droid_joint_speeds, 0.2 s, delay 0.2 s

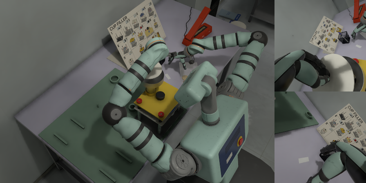R joints 53 119 -43 127 -104 43 -158, 487 -370 861, -1 0 -100, 98 17 -1, 81, tips 13 -10 103, 18 89 104, 3 90 105. L joints 135 42 -56 94 130 -115 95, 466 -50 1133, 0 1 -100, -87 50 1, 17, tips 13 -24 104, 20 -54 105, 5 -54 105. Torso joints 108. Base. Camera -29 643 1993, 40 -49 -78, -78 -62 -1

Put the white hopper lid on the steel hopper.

[0.00, 0.01, -0.01, 0.00, 0.02, -0.02, 0.00, 0.00, 0.000, 0.000, 0.000, 0.000, 0.000, 0.000, 0.000, 0.000, 0.000, -0.07, -0.02, -0.04, 0.13, -0.12, 0.09, 0.07, 0.97, 0.000, 0.000, 0.000, 0.000, 0.000, 0.000, 0.000, 0.000, 0.000, 0.000, 0.000, 0.000, 0.00]
